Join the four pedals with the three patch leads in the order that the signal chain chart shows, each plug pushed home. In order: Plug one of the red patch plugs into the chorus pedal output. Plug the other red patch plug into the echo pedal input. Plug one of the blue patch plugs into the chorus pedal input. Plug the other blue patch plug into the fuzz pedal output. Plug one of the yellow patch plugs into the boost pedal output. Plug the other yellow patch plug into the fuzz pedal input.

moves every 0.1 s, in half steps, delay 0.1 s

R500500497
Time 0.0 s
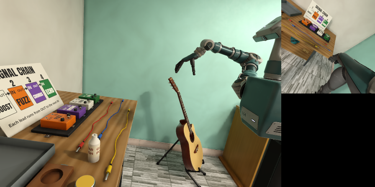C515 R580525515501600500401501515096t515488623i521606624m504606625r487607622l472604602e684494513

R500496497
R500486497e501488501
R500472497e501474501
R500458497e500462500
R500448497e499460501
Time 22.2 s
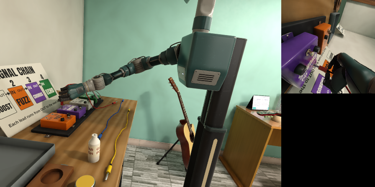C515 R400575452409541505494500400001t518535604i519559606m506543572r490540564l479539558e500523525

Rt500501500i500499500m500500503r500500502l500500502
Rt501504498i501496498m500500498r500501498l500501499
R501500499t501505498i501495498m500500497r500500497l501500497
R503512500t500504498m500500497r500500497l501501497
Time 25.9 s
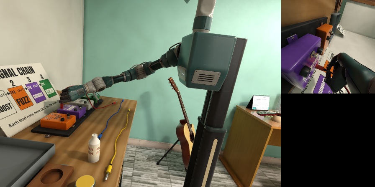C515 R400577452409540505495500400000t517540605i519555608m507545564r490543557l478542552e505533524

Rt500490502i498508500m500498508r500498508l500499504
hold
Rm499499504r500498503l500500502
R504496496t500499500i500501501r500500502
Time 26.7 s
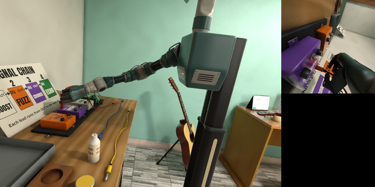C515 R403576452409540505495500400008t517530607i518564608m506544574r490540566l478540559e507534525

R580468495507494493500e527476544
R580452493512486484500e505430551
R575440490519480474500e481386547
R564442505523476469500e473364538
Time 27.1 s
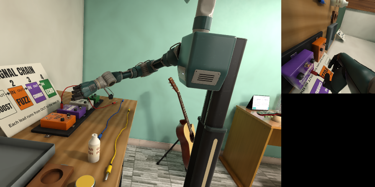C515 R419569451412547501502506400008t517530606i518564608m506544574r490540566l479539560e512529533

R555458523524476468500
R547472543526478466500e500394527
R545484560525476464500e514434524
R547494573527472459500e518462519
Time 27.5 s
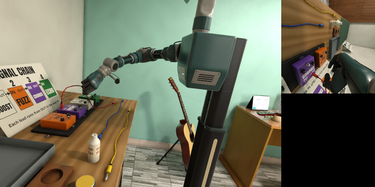C515 R431562457425566498521521405008t517530606i518564608m506544574r490540566l479539560e509505541

R542500582527470459500
R539506585527470462500
R536512588527472462500
R535514589527474462500
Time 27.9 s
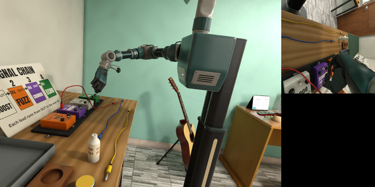C515 R440564475446584498547529417008t517530606i518564608m506544574r490540566l479539560e513499544

R532514589528474463500
R532516589528474463500e485490489
R533518591528474463500e482490487
R535520589528474463500e480496484
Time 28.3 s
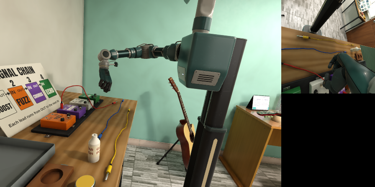C515 R447567492466594506567529432008t517530606i518564608m506544574r490540566l479539560e512498543

R533526588528472463500e475502480
R533532585530472462500e469498474
R530540579530472462500e460506466
R526548573528474463500e463520463
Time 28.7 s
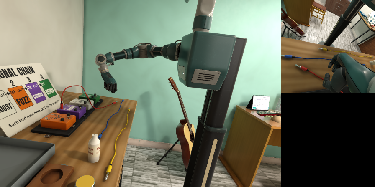C515 R456574513491597521587518455008t517530606i518564608m506544574r490540566l479539560e507497540

R520562552526478469500e459534456
R513570531522480474500e455542448
R505564513518484481500
R501550501512488487500
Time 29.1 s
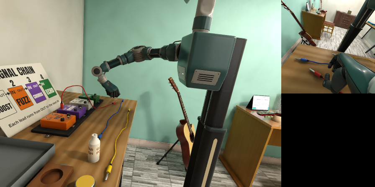C515 R460588523507593536596504471008t517530606i518564608m506544574r490540566l479539560e499503532

R501532499507494493500
R503516497503498497500
hold
hold
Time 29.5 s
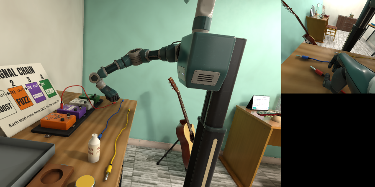C515 R460594524510591540597500475008t517530606i518564608m506544574r490540566l479539560e495508525

R503500503500502500500
R505516524500514500500
R507532542500526500500
R510538539500526500500
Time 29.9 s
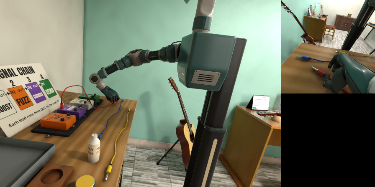C515 R461596527513591540595500469008t517530606i518564608m506544574r490540566l479539560e495510525

R509536522501518501500
R507530507
R504522501500502500500
R504516498500500500500
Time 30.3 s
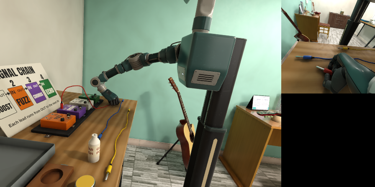C515 R462603532518591539591500458008t517530606i518564608m506544574r490540566l479539560e496516524

R503518500i499499500
R501520499
Rt500501500r500500499
Rt500504500i500497500m500500498r500500497l500500498
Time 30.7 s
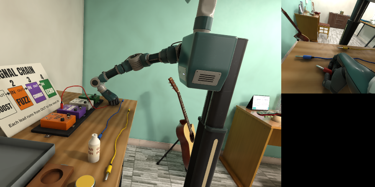C515 R462603532518591538591500458007t518531605i518563606m506544574r490540566l479539560e495517522

Rt499506499i500495499m501500497
Rt499505499r500500497l501500497
R506512500m500500497r500500497
R507504498t498500502i499501503m500500497r500500497l501501497
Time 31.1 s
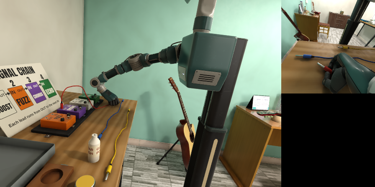C515 R461604532518591538591500458003t520534604i519560604m507544571r490540563l479539557e495518522

R507498498t499502501i500500502m500500497r500500497
Rt499503500i500498501m500500497r500500497l500500498
Rt499503499m500500497r500501497l500500498
Rt499505498i500496499m500500497l500500498
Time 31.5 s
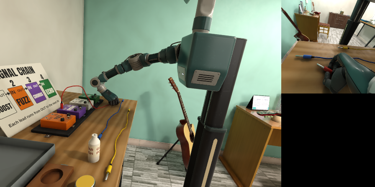C515 R462603532518591538591500458003t519534605i518560606m507544567r490540560l479540554e496517523

R504500498r500501498l500501498
Ri501496499m500501498r500501498
hold
Rt501508498i501493498r499502499l500501500
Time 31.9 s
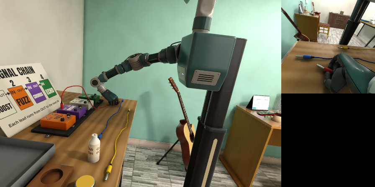C515 R462603532518591538591500458002t518535605i519559606m507544563r490541557l479541552e496517523

R504496498t501512495i501490495
R504490498l500501500e496492499
R503478500i502490495
R500460497499500501500t501507497i501493497l500500499
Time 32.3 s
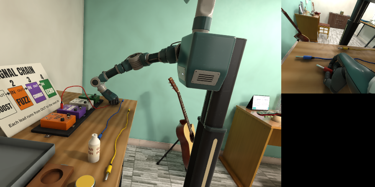C515 R462603532518591538591500458001t518536605i518559606m507545563r490543556l478542552e496516524

R497442497499504504500t501504498i501495498m500500499
R491422498495506509500
R480404498489512517500t501505498e524444541
R470394497485516525500t501507497i501494497e527438541
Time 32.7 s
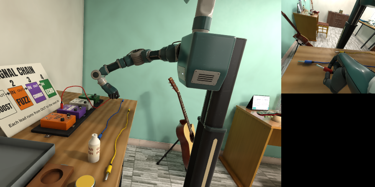C515 R460589531514593535590503456002t518535606i518559607m507545562r489543556l478542551e498508529

R463394496483518528500e530444536
R456402495480520531500t501505498i501495498
R445418495477524536500
R436436495478526539500
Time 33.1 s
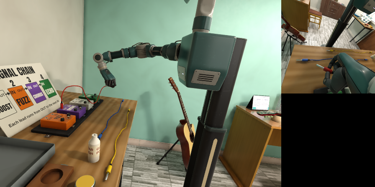C515 R450568530498598522580515442002t518535606i518559607m507545562r489543556l478542551e505496538

R429452494476526541500t501506497i501494497
R425464493475526542500t501508496i501493496
R423474495473526544500t501509496i501491496e503504506
R423480495473528544500t501510495i502490495e509508505
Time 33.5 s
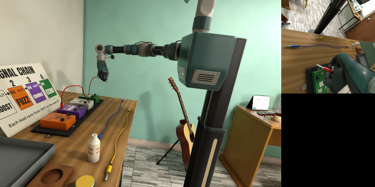C515 R436559529475596509564523427002t519535606i518559607m507545562r489543556l478542551e508494541

R426486494474528546500t501512494i502489494e515516511
R433498493472528548500
R440508494472528548500t502513494
R449520496472528548500i503489494
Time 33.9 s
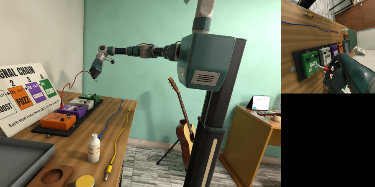C515 R417556528443582499536523409001t518536605i518558607m507545562r489543556l478542551e511497543

R460534496471530549500
R472544495472530548500
R482548499475526545500i498488493e543578507
R487546499479522538500e535586494
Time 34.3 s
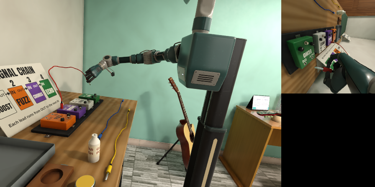C515 R407562528419559499509511401000t518536606i523558607m507545562r489543556l478542551e519508547

R493540499483520530500e526580489
R497530497488514522500e519564488
R501518499493508513500t502511494i502489494e509542490
R503508497497504506500t502507496i502493496r500500499e502524491
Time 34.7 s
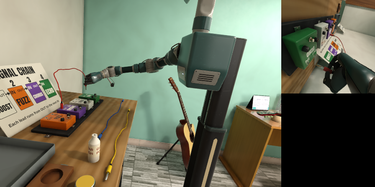C515 R404568529410542504496501400001t519536606i518559607m507545562r489543556l478542551e525522546

Rt501505498i501495497
hold
hold
hold
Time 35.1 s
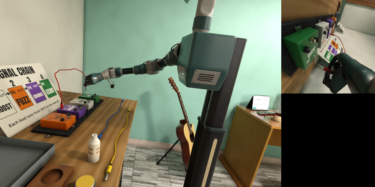C515 R404569529409541505494500400002t519535606i518559607m507545562r490543556l478542550e526525545

hold
R501496496
hold
hold
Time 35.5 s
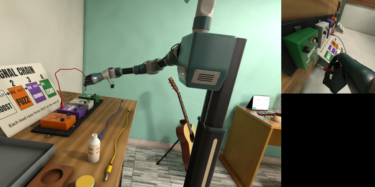C515 R404569529409541505494500400002t519535606i518559607m507545562r490543556l478542550e526525545

hold
hold
R501508499505500507500
R499518501509500511500
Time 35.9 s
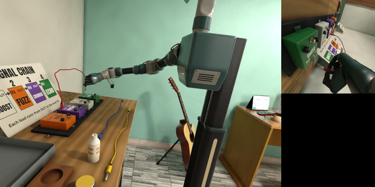C515 R404569528409541505495500400002t519535606i518559607m507545562r490543556l478542550e526525545

R499524501510500509500
R499518501507500507500e495526485
R501512499504500504500e498524487
R503506497e498518490
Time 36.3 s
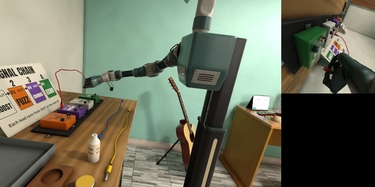C515 R403573529407535507494506400002t519535606i518559607m507545562r490543556l478542550e526530543

R501500499
hold
hold
hold
R501506499
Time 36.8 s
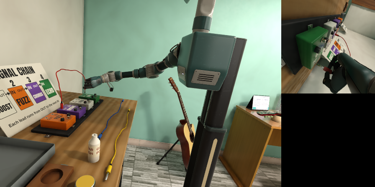C515 R403574529406534507494506400002t519535606i518559607m507545562r490543556l478542550e526532542

R501512499
R503516497e494520486
R503514497e495520485
R503510497e495516487
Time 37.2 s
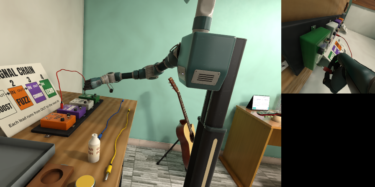C515 R403577529406534507494506400002t519535606i518559607m507545562r490543556l478542550e526534541

Re495510490
hold
hold
hold
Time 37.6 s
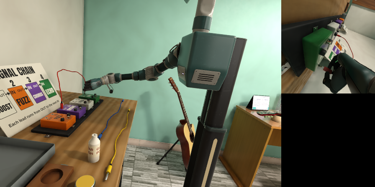C515 R403578529406534507494506400002t519535606i518559607m507545562r490543556l478542550e526536539

hold
hold
hold
R506506497
R507514495
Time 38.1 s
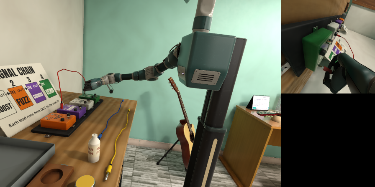C515 R403578529406534507494506400002t519535606i518559607m507545562r490543556l478542550e526536539

R507518495e497520486
R506520497i501495498e496522483
Rt500502499i500498499e497516489
R503502497501500499500t500499500i500501500
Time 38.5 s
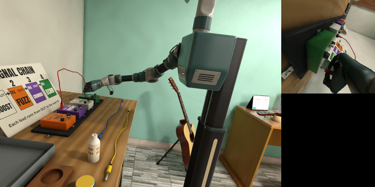C515 R404580529406534507494506400002t518535606i518559607m507545562r490543556l478542550e526539537

R503498497t501498500
Rt501497501i500502500
Rt500497500i499503500
Rt499496501i499504500m500499505r500499502l500499501
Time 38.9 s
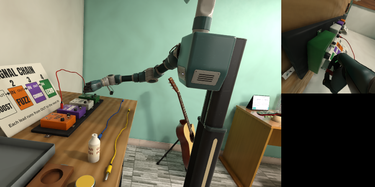C515 R404581529406535507494507400004t519533606i518560607m507545562r490543556l478542550e526539537

Rt499497500m500498507r500498506l501498505
Ri500502501m500499509r500499504l501499504
Rm500500506r500499506l501499506
R501496499m500501504r500499505
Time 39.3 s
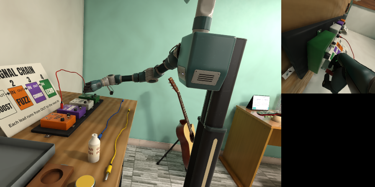C515 R404581529406534508494507400009t518530607i518564608m507543571r490541560l478540555e526539537

R501486499496502496500m500500502r500499505l501499504e496502496
R501474499493502493500t500501500m500500502e497496500
R501466499491504492500t500503499i500497499m499500500r500500501
R501464499491504492500t500501500i500498500m500500501
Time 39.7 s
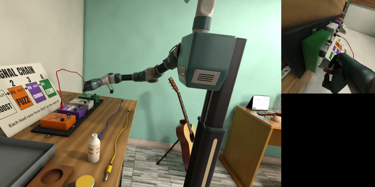C515 R404578529408538507493503400009t518530607i518565608m507543574r490540566l479539559e526539538

R501476499t500502499i500498499m500501500
Rt499500500i500500501m500500501
R503498497i500501500
Rt499501500i500498500
Rt500504500i500495500
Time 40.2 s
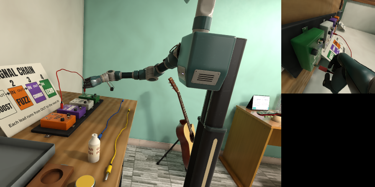C515 R403574529409541507492500400007t517532606i518563608m506543574r490540566l479539559e527536539

hold
Rt501503500i501495500
Rt500502500i501495500
Ri501495500
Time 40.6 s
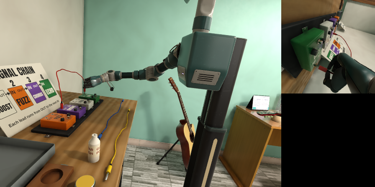C515 R403574529409541507492500400001t518535606i518558608m506543574r490540566l479539559e527536540

Rt501502498i501495497m500500499r500500499
Rt501508495i502491493m500500497r500500497l500500498
R501500499t502513492i503487491l501500497
R501510499i502488491m500500497r500500497
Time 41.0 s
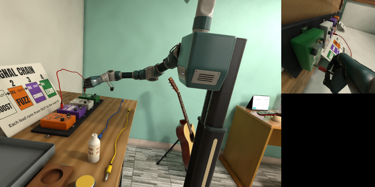C515 R404574529409541507492500400001t518534606i519557608m506543572r490540564l479539558e527536540

R503522497t502515492i503486492m500500497r500500497l501501497
R506536497m500500497
R504544498m500500497r500500497l500500498
R503540500i503485490m500500497r500501497l500500498
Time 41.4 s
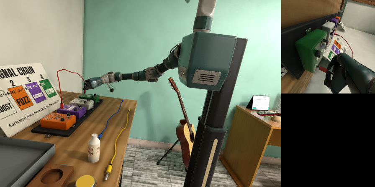C515 R404576529409540507492500400000t516535606i519557609m506543569r490540561l479539555e526538538

R503542500
Rt506514493m500500497r500501498l500501498
R503520500
hold
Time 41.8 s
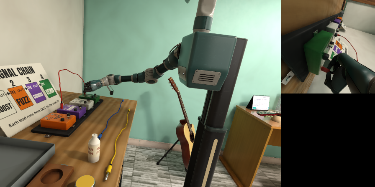C515 R403581529409540507492500400000t514535606i518558609m506543566r490541558l479540553e525540535

Rm500501498r500501498l500501499
hold
R506508500t503508496i502490494r500501500
R504502498t500501499i500498499m500499501r500499501l500499501
R504498498t500499500i500501500
R503496497500500500500t500498500i500501500
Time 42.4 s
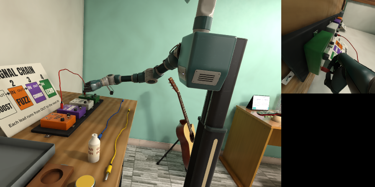C515 R403581529409540507492500400001t515535606i518558609m506544563r490542557l478541551e525540536

R503496497t500497500i500502500
Rt500497500i500502500
Rt500495501i499507499m500500503r500500502l501500502
Rt501497501m500500506r500500504l501499504
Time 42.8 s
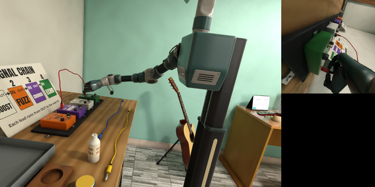C515 R404581529409541507492500400005t515532606i518561609m506543564r490541557l478540552e526540536

Rt502498500i500503499m500500506l500499503
Rt502500500m500500506r500501504
R503492497m500500504r500501503l500500502
R501478499i500499500r500500502
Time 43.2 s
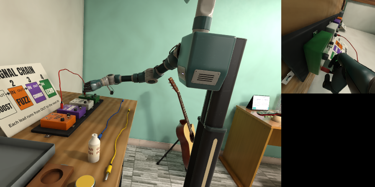C515 R404581529409541507492500400011t517529606i518566608m506543571r490541562l478539556e526540536

R501464499m500501502r500499503l501500503
R501460499t501504498i501496498m500501500r500499501e501478517
R501466499t501500500i500499500m500500501r500499502
R501480499t500504499i500496499m500500499r499500500
